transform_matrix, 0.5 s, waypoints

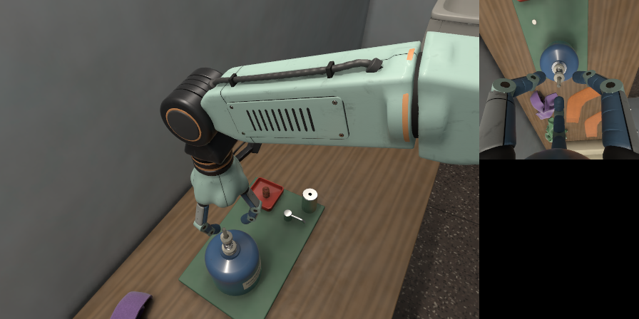R 551 -109 235, 1 0 -100, -54 84 0, 47, tips 0 -32 147, 27 16 147, -27 16 146. Camera 397 159 706, 26 -63 -73, -96 -26 -12
matrix: -0.844 -0.537 0.009 0.551 -0.537 0.844 0.000 -0.109 -0.007 -0.004 -1.000 0.235; gripper: 0.047; thumb: 0.000 -0.032 0.147; index: 0.027 0.016 0.147; middle: -0.027 0.016 0.146

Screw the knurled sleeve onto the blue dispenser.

matrix: -0.843 -0.537 0.007 0.447 -0.537 0.843 0.001 -0.254 -0.006 -0.003 -1.000 0.202; gripper: 0.051; thumb: 0.000 -0.034 0.147; index: 0.029 0.017 0.147; middle: -0.030 0.017 0.146
